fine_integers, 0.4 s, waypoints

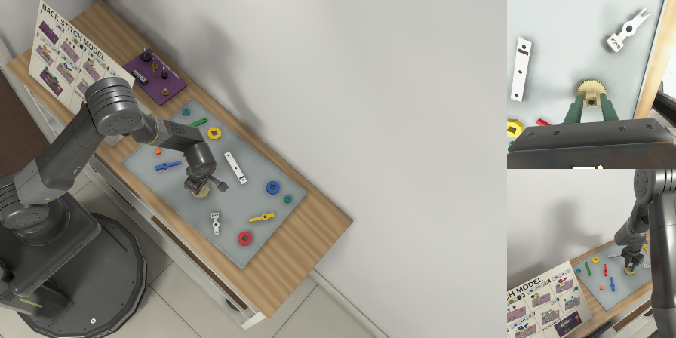R 481 -249 893, 0 0 -100, -98 -19 0, 32. Base. Camera 96 -619 2376, 35 18 -92, 67 -73 11
48097,-24945,89265,-24199,20025,37,3192,0,0,0

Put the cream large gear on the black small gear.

48132,-24929,88986,-24193,20023,8,0,21,3,-4
